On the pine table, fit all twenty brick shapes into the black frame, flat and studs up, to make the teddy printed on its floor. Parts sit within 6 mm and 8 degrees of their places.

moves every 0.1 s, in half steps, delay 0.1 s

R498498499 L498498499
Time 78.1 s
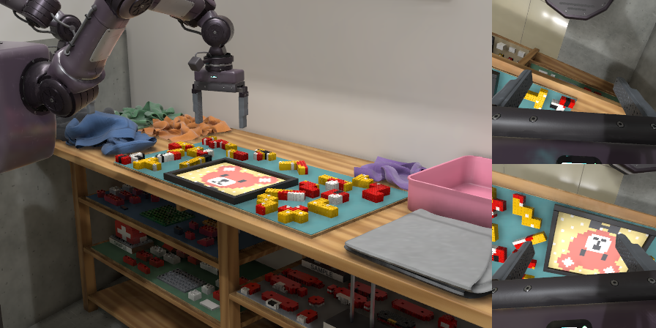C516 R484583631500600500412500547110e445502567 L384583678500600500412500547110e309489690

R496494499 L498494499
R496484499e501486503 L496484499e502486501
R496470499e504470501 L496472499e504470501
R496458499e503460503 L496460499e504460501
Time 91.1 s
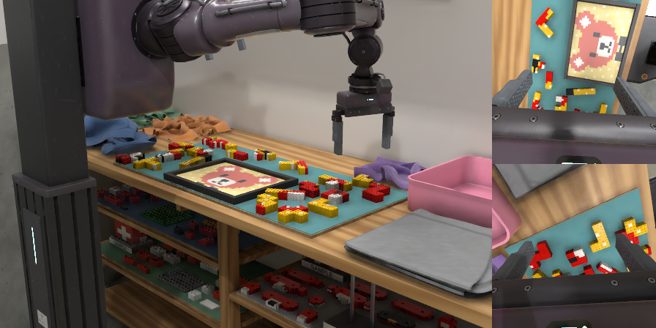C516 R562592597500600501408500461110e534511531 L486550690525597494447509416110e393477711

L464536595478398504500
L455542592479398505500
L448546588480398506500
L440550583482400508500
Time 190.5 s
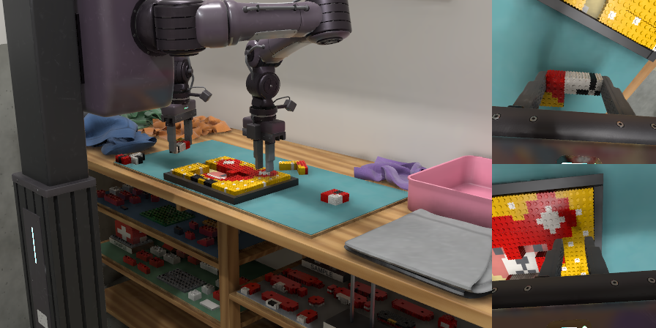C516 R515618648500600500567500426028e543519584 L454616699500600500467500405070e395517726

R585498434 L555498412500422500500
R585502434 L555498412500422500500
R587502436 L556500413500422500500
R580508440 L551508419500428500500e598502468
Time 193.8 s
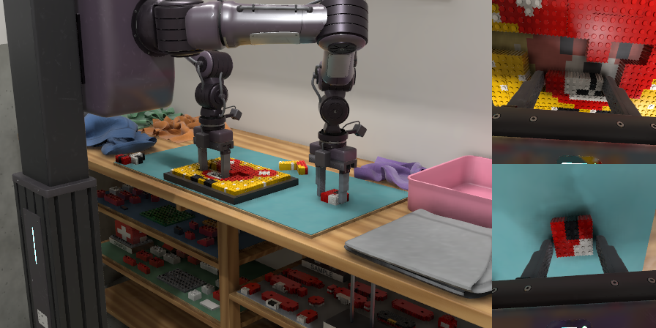C516 R549628623500600500566500425047e544520559 L477626665500600500567500426076e433525714

R497490500499500499460 L497490500
R497476500499500499490 L497472500
R496464502500500500490 L490462505500496500500
R493456502500500500490 L481464515500488500500
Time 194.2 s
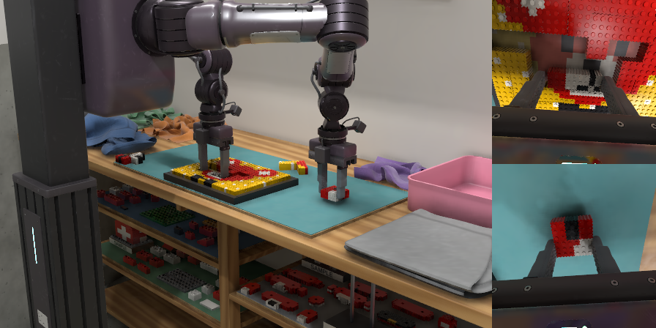C516 R549623623500600500566500425046e544519558 L476621665500600500568500427076e432522715

R479458511 L464474530500476500500
R461468524 L444488546500460500500
R441476541 L426496562500448500500
R419486553e504494561 L412500574500440500500e387498534
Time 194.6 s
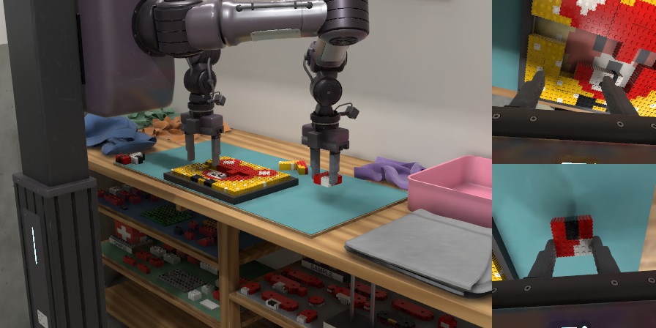C516 R544617627500600500566500425046e544517559 L467618673500600500583500444076e422521720

R406494560500498500500 L405500579500436500506e372492526
R405498562 L404500577500434500500
R405500559 L405500576500434500500
R406498560 L407500577500434500500
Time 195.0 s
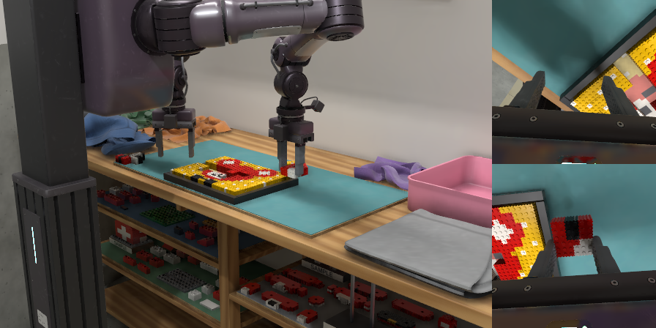C516 R521616642500600499567499425046e544517579 L444618692501600500600499497076e385520725

R406498560 L407500577500434500500
R406500560 L408500579501434501500
R406500560e465506593 L412504574500438503500
R407498559501498501500e454492594 L419512567499442501500
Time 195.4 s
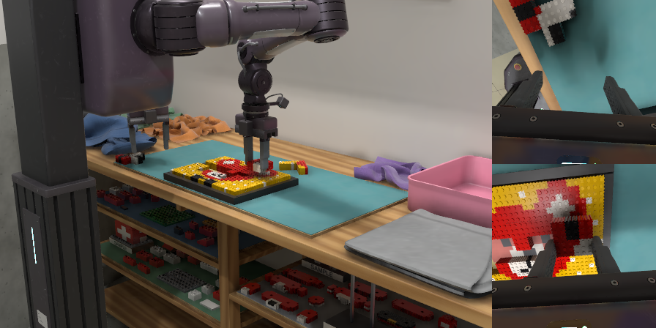C516 R499616656500600499567500425046e537519600 L424619710500600500589500546082e356522716

R413504556e447486590 L434516554500452500500
R420512551 L453512536501468501500
R437514542 L474506519501482501500
R456512527 L490500507501492501500
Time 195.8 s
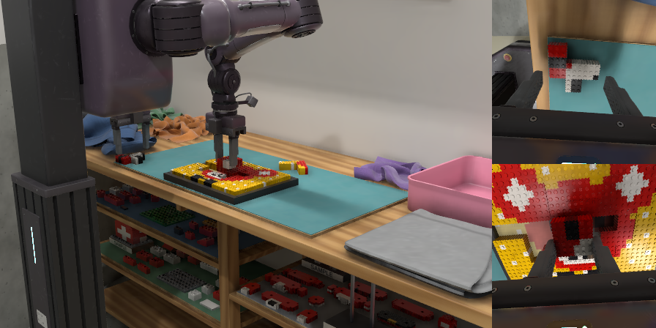C516 R482618668500600499567500426046e526519617 L413622719500600499573500568082e346523709

R474506514
hold
R499498499
hold
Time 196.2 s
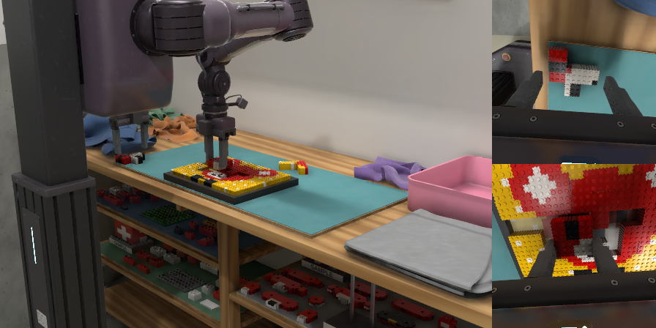C516 R478619670499600500567500426046e524521620 L413621719500600500572500569082e346523709

hold
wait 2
R503500494 L501498496
hold
L501498496
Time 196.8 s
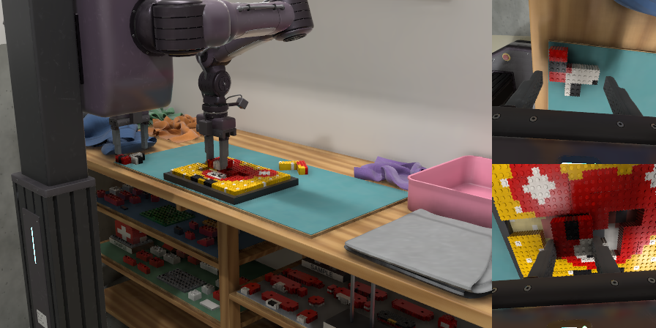C516 R478619670499600500567500426046e524521620 L413622719500600500572500569082e346523709

hold
hold
R499502499 L499504499
R499508499 L499512499
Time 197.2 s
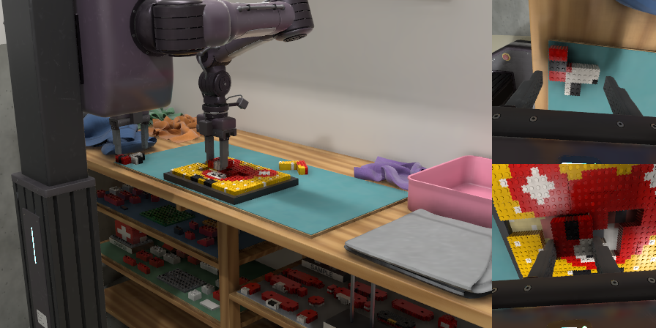C516 R478619670499600500567500426046e524521620 L413622719500600500572500569082e346523709

R500514497 L500512497
R500518497 L500508497
R500520497 L500508497
R500518497501500499500 L500508497
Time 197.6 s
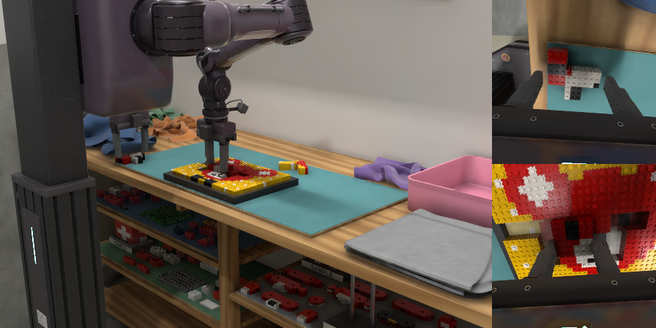C516 R478623670500600500567500426046e523523620 L413625719500600500572500569082e347523710

R500514497 L500506497
R500508497500500500510 L500502497501500499460
R500504497500500500506 L500498497501500499460
L500498497500500500460
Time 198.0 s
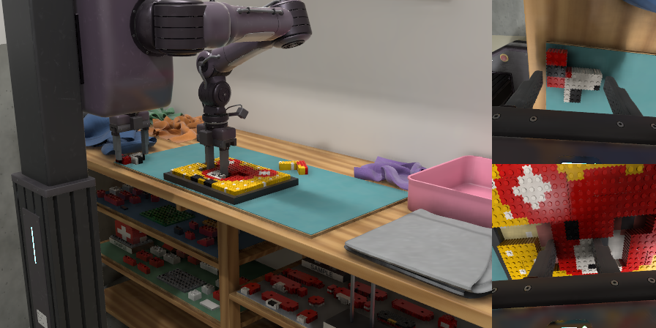C516 R478626670500600500567500426048e523525621 L413626719500600500572500569082e347523710

hold
hold
L499498499500500500460
R500494497 L499496499500500500490
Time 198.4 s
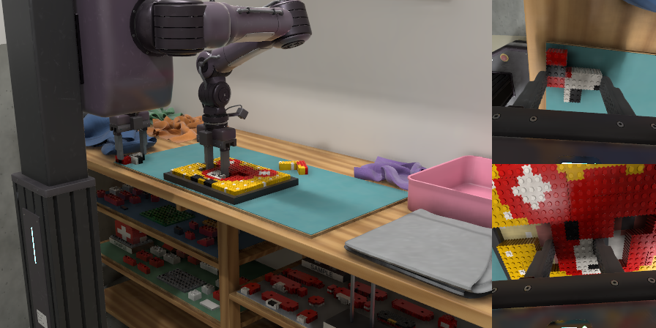C516 R478626670500600500567500426052e523525621 L413626719500600500572500569070e347523710

R500480497 L500484497500500500490
R501466499 L501470496500500500490
R511462500500496500500 L503460494500502500500
R526468505500488500500 L507456493500508500500
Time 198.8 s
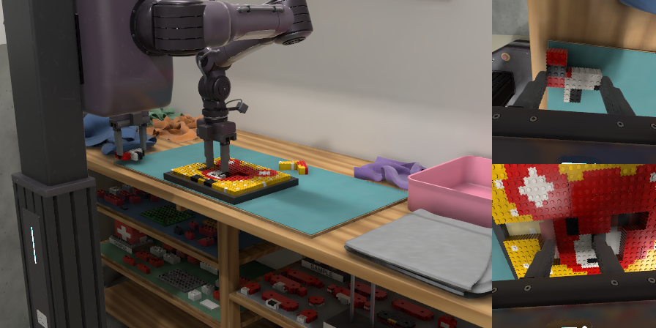C516 R479620670500600500568500427052e524521620 L413620719500600500573500568070e346523709

R549482512500478500500 L522462482500526500500
R569494517500470500500 L538472467501546501500
R586498522500462500500 L559482454501568501500e557490542
R596498526500456500482 L573490442500586500500
